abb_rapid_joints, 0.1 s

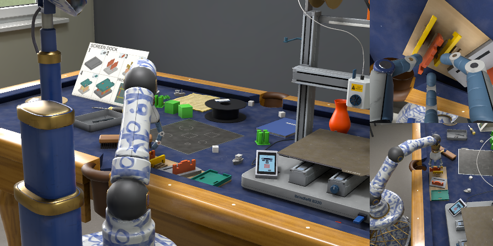R joints -42 36 8 70 -5 76 129, 431 397 79, 0 -1 -100, 18 -98 1, 35, tips 0 -26 146, 22 13 147, -22 13 147. Torso joints 327. Base. Camera -801 -1188 794, 63 71 -30, 75 -66 1
MoveAbsJ [-42.5,35.6,7.6,69.9,-4.9,75.5,129.5], vmax, fine, tool0;
g_MoveTo 35.2;
Set_thumb [0.0,-25.7,146.1];
Set_index [22.2,12.6,146.8];
Set_middle [-22.2,12.8,147.1];
Set_torso [327.4];
Set_base [0.0,0.0,0.0];

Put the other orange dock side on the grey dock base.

MoveAbsJ [-42.4,35.6,7.6,70.5,-4.8,74.8,129.5], vmax, fine, tool0;
g_MoveTo 34.3;
Set_thumb [0.0,-24.6,146.6];
Set_index [20.8,12.0,146.8];
Set_middle [-20.1,11.7,147.1];
Set_base [0.1,0.0,0.0];
